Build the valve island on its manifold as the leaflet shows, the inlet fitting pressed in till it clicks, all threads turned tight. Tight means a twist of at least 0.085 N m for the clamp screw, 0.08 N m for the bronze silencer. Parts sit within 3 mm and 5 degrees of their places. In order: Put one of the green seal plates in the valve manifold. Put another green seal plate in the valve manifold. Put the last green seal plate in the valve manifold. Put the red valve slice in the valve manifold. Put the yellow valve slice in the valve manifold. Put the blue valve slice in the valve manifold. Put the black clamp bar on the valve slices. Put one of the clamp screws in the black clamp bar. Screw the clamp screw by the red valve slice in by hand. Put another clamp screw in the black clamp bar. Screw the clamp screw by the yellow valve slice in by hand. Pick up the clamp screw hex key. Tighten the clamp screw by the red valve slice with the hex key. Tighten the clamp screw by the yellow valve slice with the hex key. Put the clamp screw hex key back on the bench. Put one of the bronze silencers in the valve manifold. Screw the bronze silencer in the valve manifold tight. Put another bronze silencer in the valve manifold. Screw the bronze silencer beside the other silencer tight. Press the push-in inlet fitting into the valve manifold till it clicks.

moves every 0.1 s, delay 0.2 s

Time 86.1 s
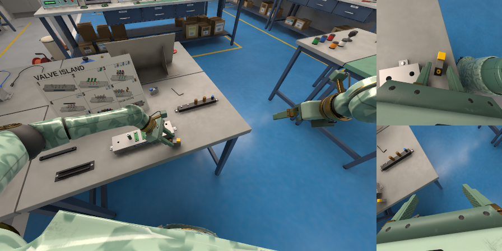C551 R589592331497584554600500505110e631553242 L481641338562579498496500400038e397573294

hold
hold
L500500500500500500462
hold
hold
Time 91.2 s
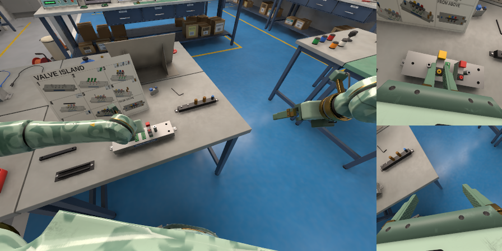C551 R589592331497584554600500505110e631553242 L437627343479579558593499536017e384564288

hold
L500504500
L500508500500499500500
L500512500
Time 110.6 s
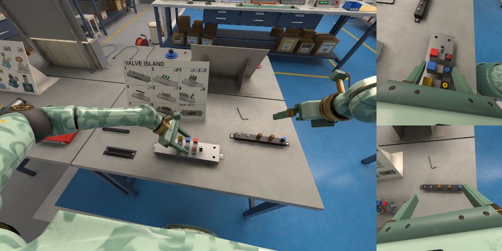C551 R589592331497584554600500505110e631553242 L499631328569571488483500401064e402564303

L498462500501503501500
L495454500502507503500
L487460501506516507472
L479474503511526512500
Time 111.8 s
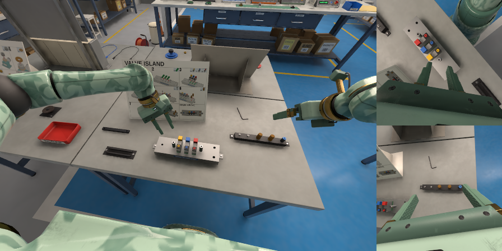C551 R589592331497584554600500505110e631553242 L475612334527594479407519467036e401546307

L463501513507540509500
L462501513506540511500
L462500514504540512500
L462500515502540511500
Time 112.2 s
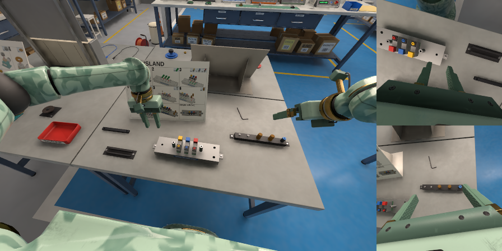C551 R589592331497584554600500505110e631553242 L460613340503598482404508526036e401545307

L461500516500541511500
L460500516497540511500
L461499515494540512500
L461499515492539514500
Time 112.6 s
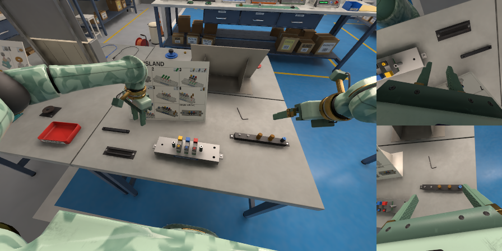C551 R589592331497584554600500505110e631553242 L444612346480597488433495574036e401545307

L461499516491538516500
L461500517492537519500
L465508516494534519500
L470521514496529517500
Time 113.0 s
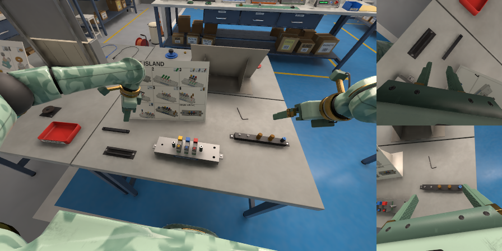C551 R589592331497584554600500505110e631553242 L426612354451587498489497599036e402547308

L478534510498521512500
L489543505499511507500
L497543502500504503500
L500536500
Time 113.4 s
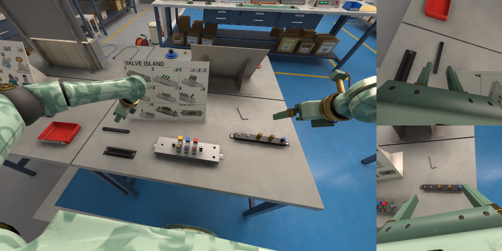C551 R589592331497584554600500505110e631553242 L419625358440579508513500599036e404556306

L500525499
hold
L500503499
hold
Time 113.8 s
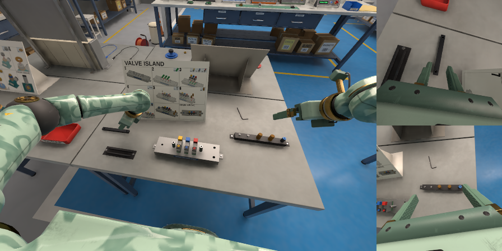C551 R589592331497584554600500505110e631553242 L419635358439579509514500599036e407562306

hold
hold
L499508499
L498517498
L498521498
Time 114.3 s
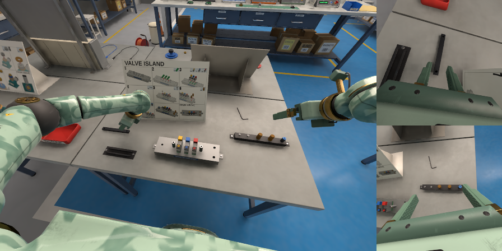C551 R589592331497584554600500505110e631553242 L419635358439579509514500599036e407562306

L499520499
L500517499501501499500
L500512499
L500506499
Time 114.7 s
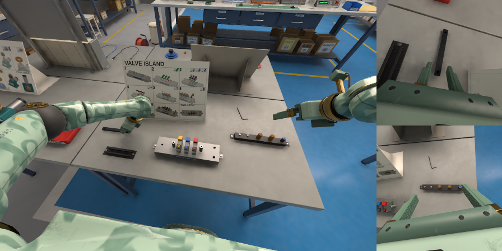C551 R589592331497584554600500505110e631553242 L418644358439579509514500599036e409567305

L500502500500500500500
hold
hold
L500499499500500500464
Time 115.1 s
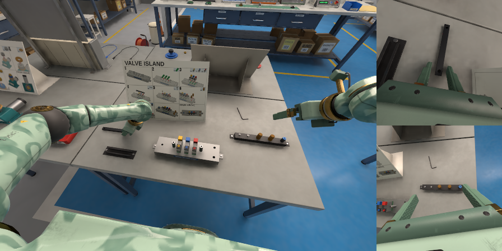C551 R589592331497584554600500505110e631553242 L418647358440579509515499599036e410568305

hold
hold
hold
hold
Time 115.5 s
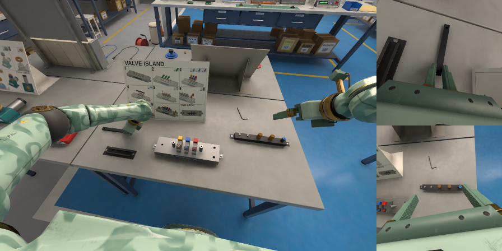C551 R589592331497584554600500505110e631553242 L418647358440579509515499599015e410568305

hold
L500497500
L500484500
L500469500
L501457499500499500500e486476504
L503453498500495500500e490473505
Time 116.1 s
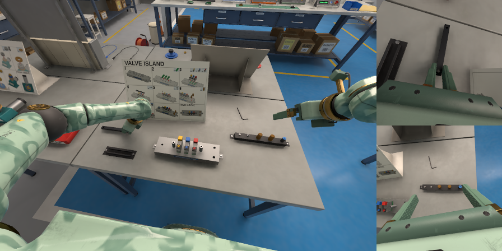C551 R589592331497584554600500505110e631553242 L418640358440579510515499599015e407565305

L509455494499485500500e502475509
L516462489499474500500e516478514
L523476485499466501500
L526487483499462501500
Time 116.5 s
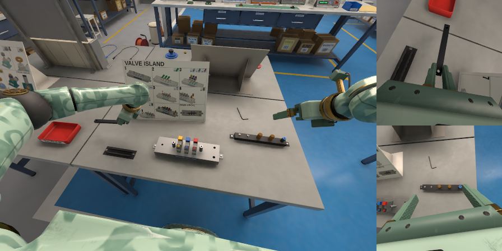C551 R589592331497584554600500505110e631553242 L423622354440580494489499599015e407555309

L528495483500460501500
L529496483500459500500
L530497483500459500500
L530497484500461500500
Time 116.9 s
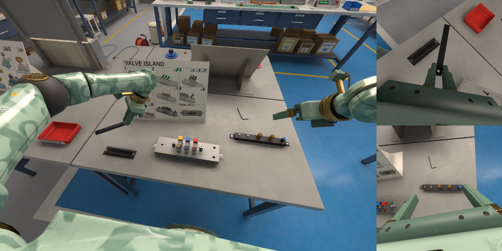C551 R589592331497584554600500505110e631553242 L434620347453579462437500578015e419550314

L531497485500461500500
L531497486500461500500
L532497487500460499500
L532498487500460499500
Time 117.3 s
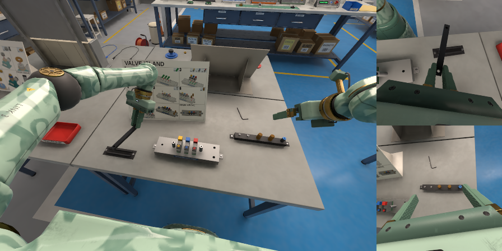C551 R589592331497584554600500505110e631553242 L445619342476579444408500539015e424549315

L531498487499460499500e477506494
L531498488499460499500e471511490
L531498490500460500500e468508488
L532497491500460500500e467502487
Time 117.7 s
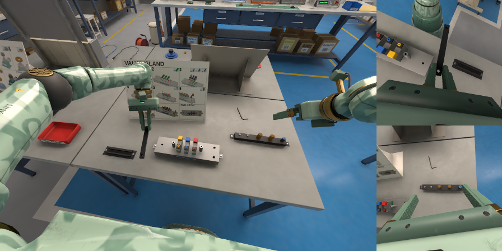C551 R589592331497584554600500505110e631553242 L460618336515579440403500476015e416550313

L531497491500460499500e466499486
L531497492500459499500
L530497493500459499500
L529498494500461499500
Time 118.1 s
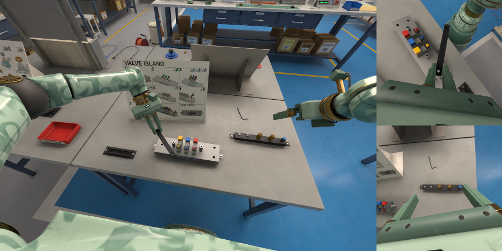C551 R589592331497584554600500505110e631553242 L473617333545579458432499426015e403550308

L528502495501461499500
L526507495501463499500
L516513496501476499500
L507517497500490499500
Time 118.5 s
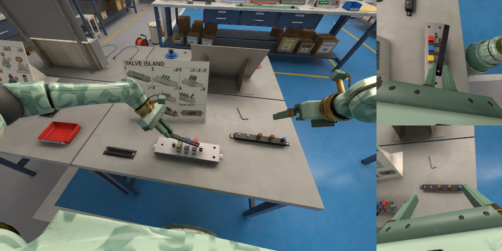C551 R589592331497584554600500505110e631553242 L484619331560579486479499402015e395549303

L501513499
L500505500
hold
L500499499
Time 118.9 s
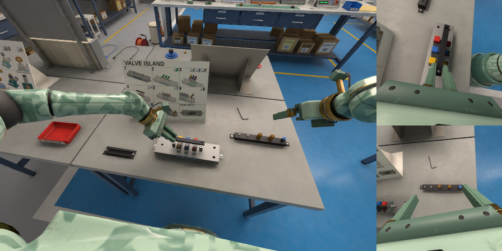C551 R589592331497584554600500505110e631553242 L485623331561578489483499401015e395552302

L500500499
L500503500501500499500
L499506500501499498500
L499508500
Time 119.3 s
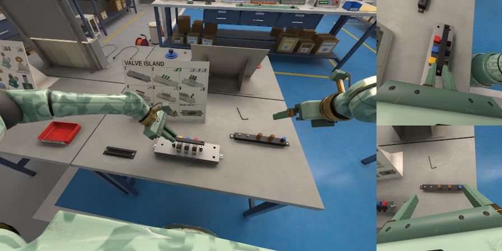C551 R589592331497584554600500505110e631553242 L485624331561578489483500401015e395552302

L499509500
L500509500
L501509500
hold
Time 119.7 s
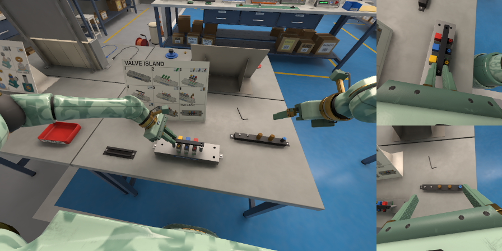C551 R589592331497584554600500505110e631553242 L485628331562578490484500401015e395555302

L500501500
hold
hold
L500500499500500500511
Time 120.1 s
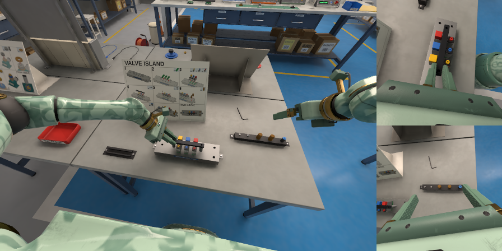C551 R589592331497584554600500505110e631553242 L485629331562578490484500401015e396555302

hold
hold
hold
L499491500500502501500
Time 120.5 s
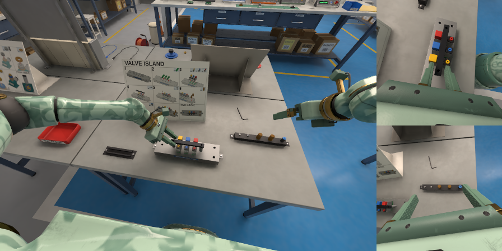C551 R589592331497584554600500505110e631553242 L485629331562578490484500401026e396556302

L498476500501504502500
L495472500506513506504
L490482499514528512500e508477510
L486493500522539515500
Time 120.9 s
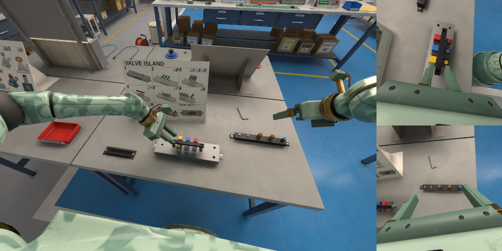C551 R589592331497584554600500505110e631553242 L484622331558580488476503403031e395551303

L485498501527545513500
L485501502529546508500
L486500503530547503500
L487500504527547500500
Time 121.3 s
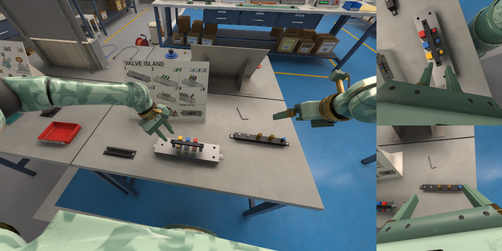C551 R589592331497584554600500505110e631553242 L477621332536593494419528448030e397546305

L488499504524548498500
L486499504521550500500
L484499504519551503500
L482499505518552507500e498498499
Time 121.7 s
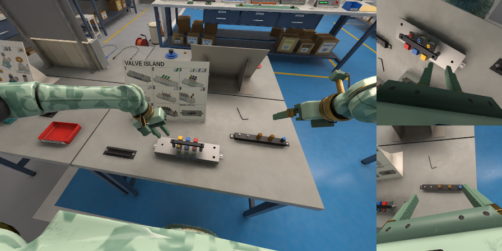C551 R589592331497584554600500506110e631553242 L472620334536593501409534524030e392548301

L481500506519551510500e500495501
L481499509521549512500
L480498510524548513500
L481496511523548511500
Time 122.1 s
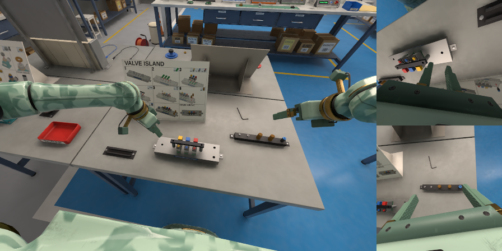C551 R589592331497584554600500505110e631553242 L465620336526596505441511580030e390546300

L481495510521549510500
L480494510518551510500
L479492510514551512500
L477490510511551517500
